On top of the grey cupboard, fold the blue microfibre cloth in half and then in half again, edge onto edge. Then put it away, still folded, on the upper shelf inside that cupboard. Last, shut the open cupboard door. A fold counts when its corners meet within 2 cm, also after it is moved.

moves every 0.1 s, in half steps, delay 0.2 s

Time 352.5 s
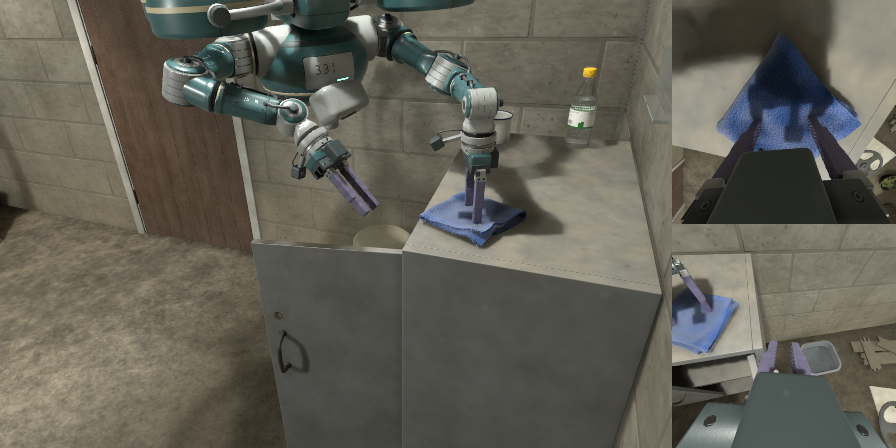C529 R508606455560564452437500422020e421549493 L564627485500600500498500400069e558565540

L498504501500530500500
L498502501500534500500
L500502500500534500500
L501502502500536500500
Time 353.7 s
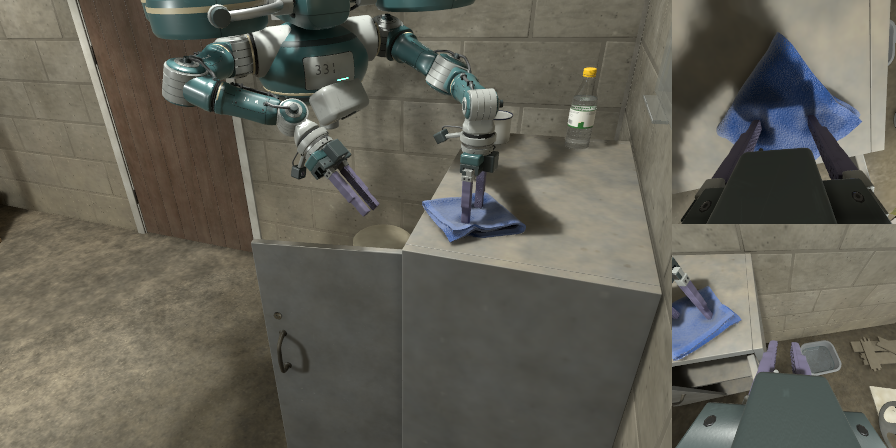C529 R508606455560564452437500422020e421549493 L564627485500600500443500418069e558565540

L498502501500536500500
L499502503500536500500
L501502502500536500500
L500502500500534500500
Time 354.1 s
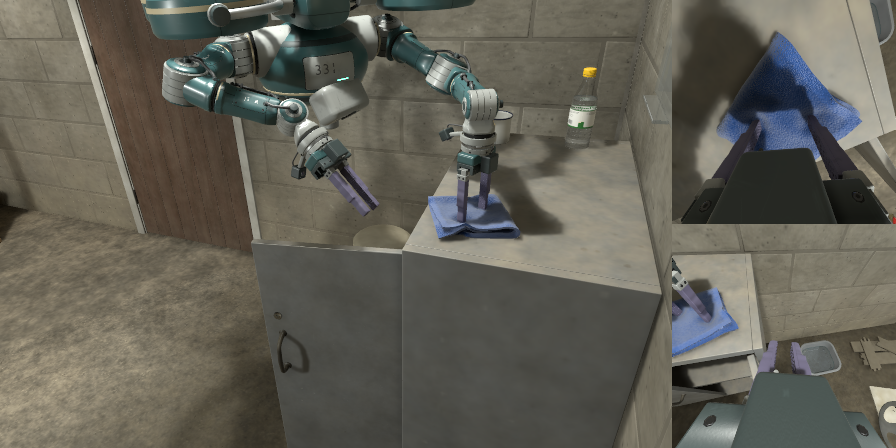C529 R508606455560564452437500422020e421549493 L564627485500600500425500434069e558565540

L500502500500530500500
L498502501500520500500
hold
hold
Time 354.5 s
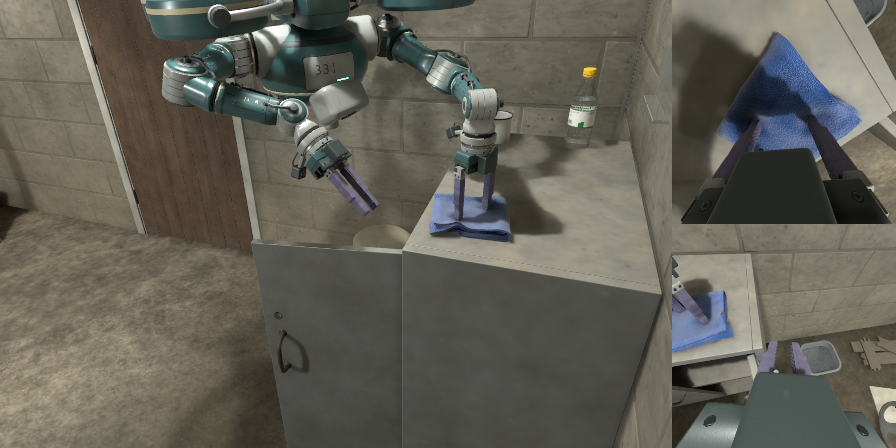C529 R508606455560564452437500422020e421549493 L564627485500600500412500452069e559565540

hold
L500502500500508500500
L500502500500518500500
L499502498500526500500
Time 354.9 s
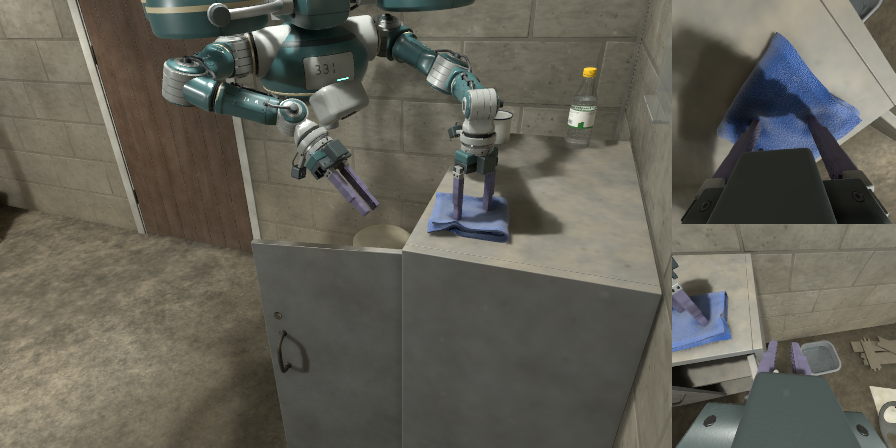C529 R508606455560564452437500422020e421549493 L564627485500600500411500455069e559565541

L497504499502532499500
L497504499502534499500
L497502499500534500500
L499502498500534500500
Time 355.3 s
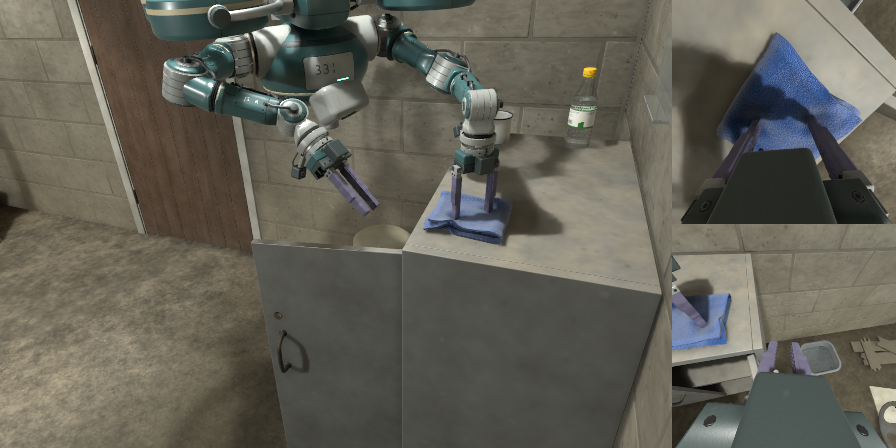C529 R508606455560564452437500422020e421549493 L563627485500600500404500472069e558565540

L497504499500534500500
L497504499500534500500
L496502501500534500500
L493502500500534500500e502494496
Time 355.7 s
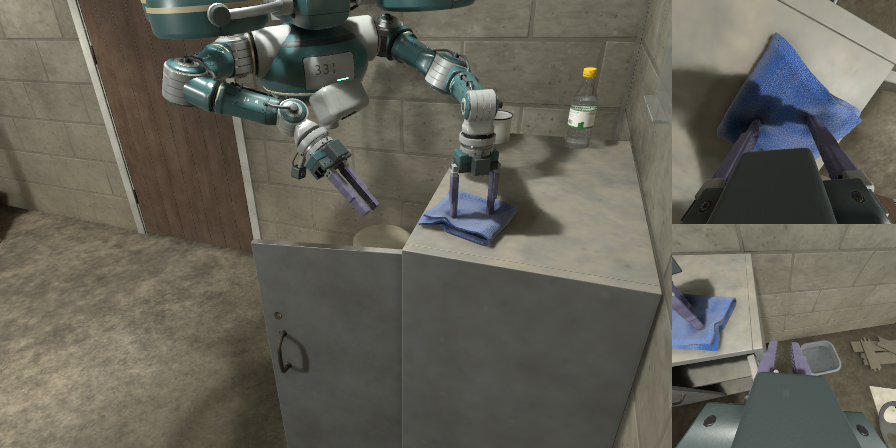C529 R508606455560564452437500422020e421549493 L563627484500600500400500493069e558564540

L490502500502534499500
L488504501500536500500
L487504499501536502500
L488504501501534502500
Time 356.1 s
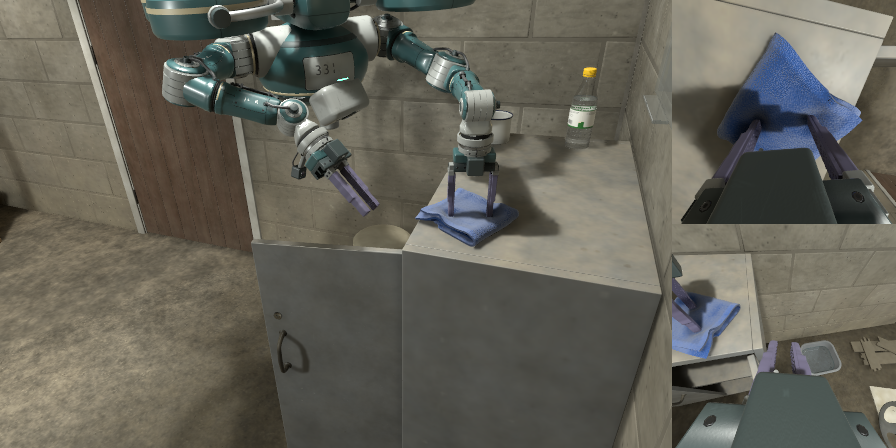C529 R508606455560564452437500422020e421549493 L562627484501600500401501515069e558564540

L487502499500534500500
L486502500500534500500
L486504500500534500500
L481502501500534500500
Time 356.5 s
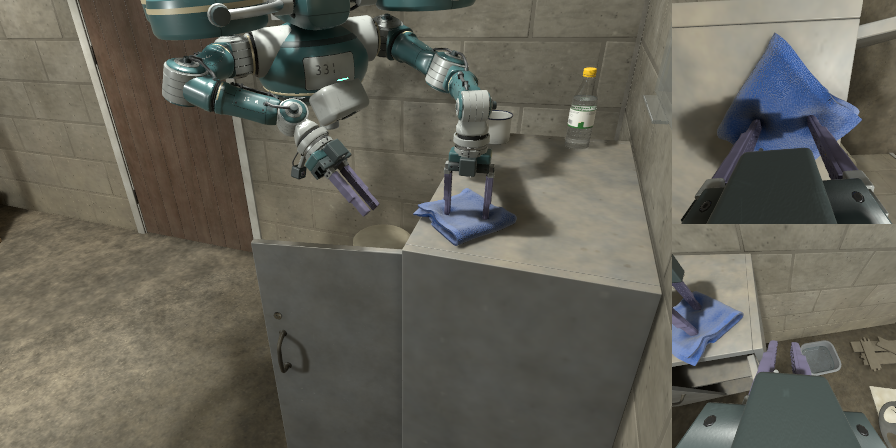C529 R508606455560564452437500422020e421549493 L560627484500600500407500537069e558564539

L477502502500534500500
L473504504500534500500
L473504504501534502500
L476504504501530502500
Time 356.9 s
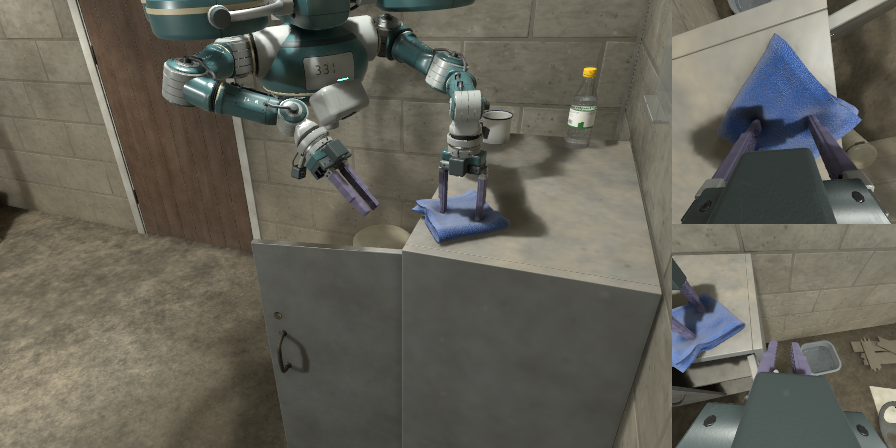C529 R508606455560564452437500422020e421549493 L557627484501600500418501557069e558564540

L480502502501526502500
L487504502500516500500
hold
L497504502
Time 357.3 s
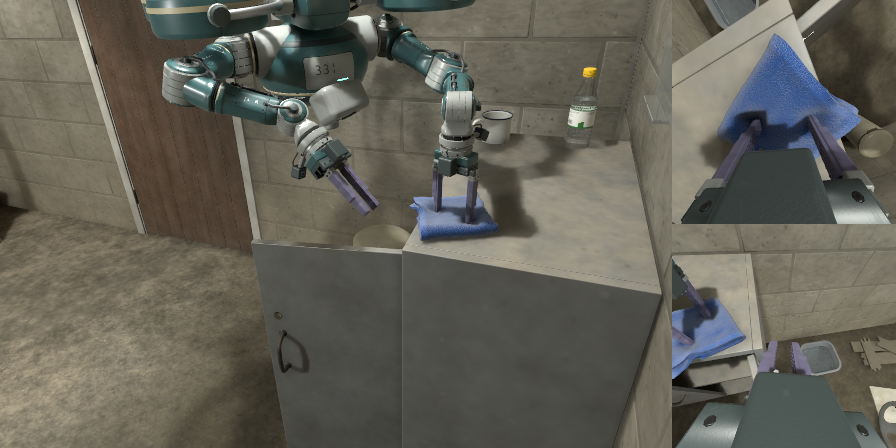C529 R508606455560564452437500422020e421549493 L553627484500600500430500571069e557565540

hold
hold
L497492502
L497480502501502502490
L502474499500502500490
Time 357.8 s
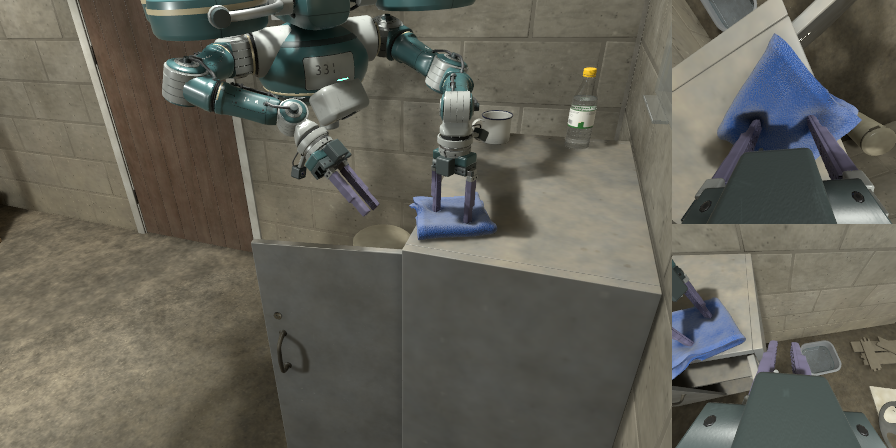C529 R508606455560564452437500422020e421549493 L552627484501600500431500572069e558565540

L507474493496500498490
L514482485494500495477
L518490480492500491471
L518498480492500491500
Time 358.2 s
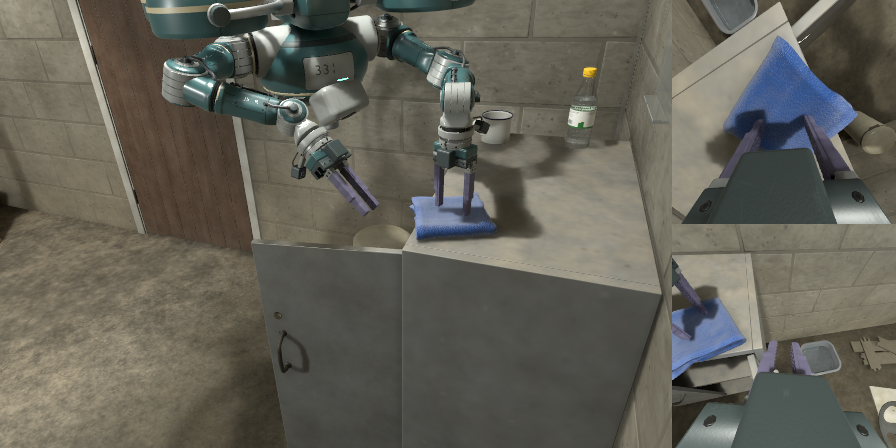C529 R508606455560564452437500422020e421549493 L553623484501600499431502573059e558563540

L516502481492500491500
L511514488
L504522495
L500528500
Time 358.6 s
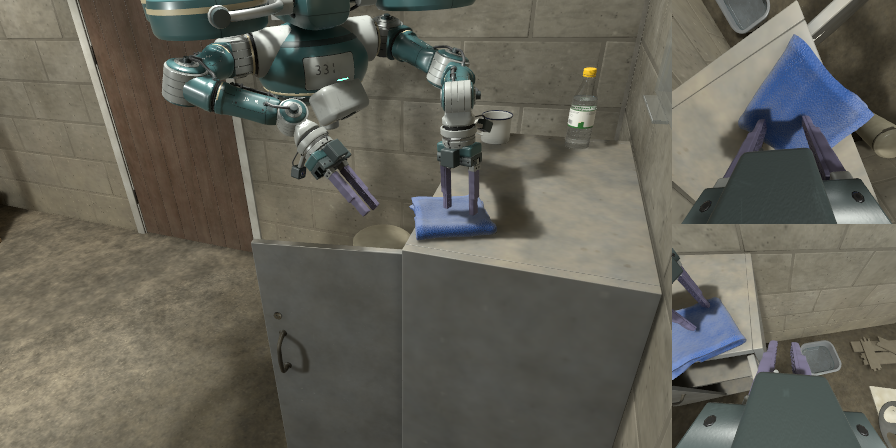C529 R508606455560564452437500422020e421549493 L556622480507600493432509572048e558562539

L498524501
L493516505500498500500
L487506509
L481504515500496500500
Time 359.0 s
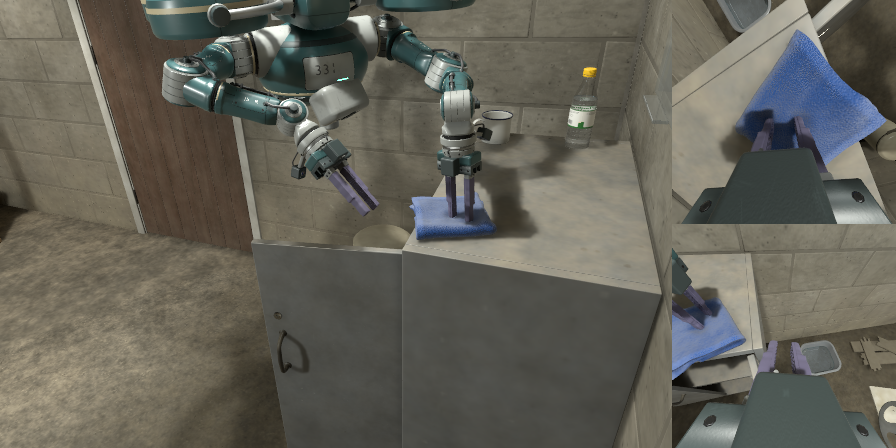C529 R508606455560564452437500422020e421549493 L556627480507600493432510572030e557564539

L478504518500496500500
L478504518500494500500e512504511
L476502519e513498508
L476502519501496502500e510500508
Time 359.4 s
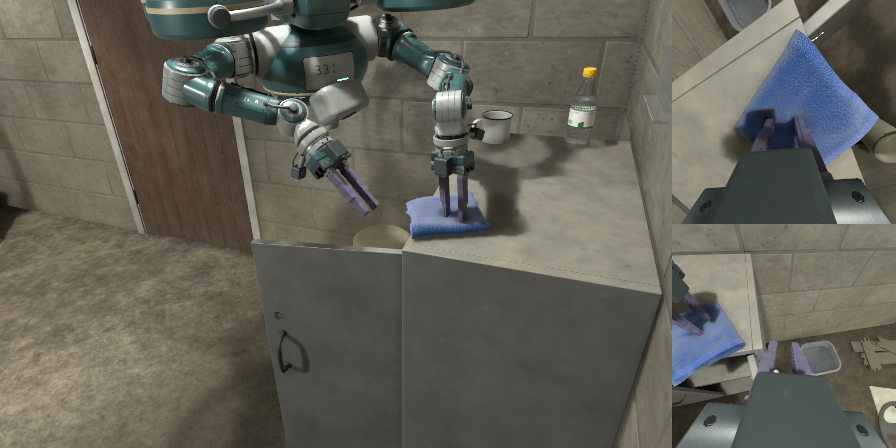C529 R508606455560564452437500422020e421549493 L553627482508599493430511571030e559566541

L476502519501496502500
L478504518501496502500
L483502514500496500500
L488502511
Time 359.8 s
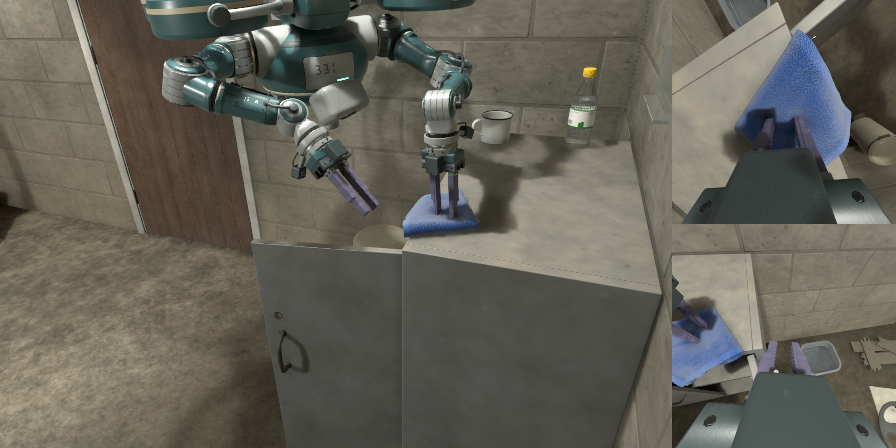C529 R508606455560564452437500422020e421549493 L549627485508599493428510569030e561566542

hold
hold
hold
hold
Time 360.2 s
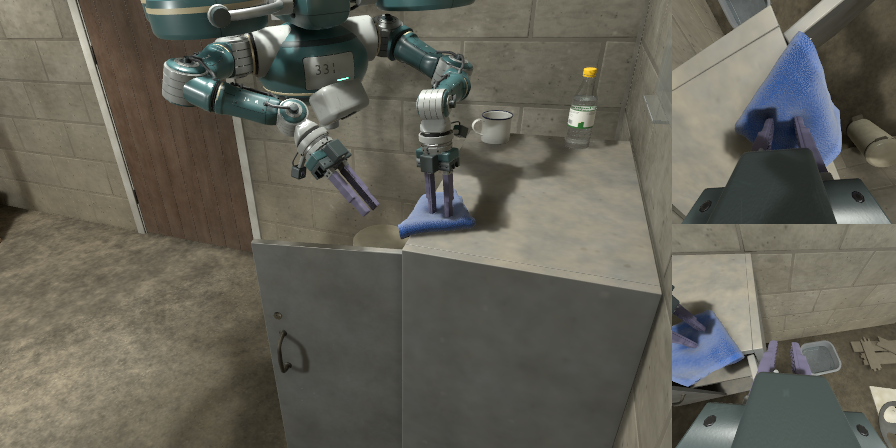C529 R508606455560564452437500422020e421549493 L547627487508599493427511568030e562566543

hold
R502500499496496501500
R504502499490490502500
R506504498482482505500
R509504499477478506500
R508504497473474507500
R509504499470474506500
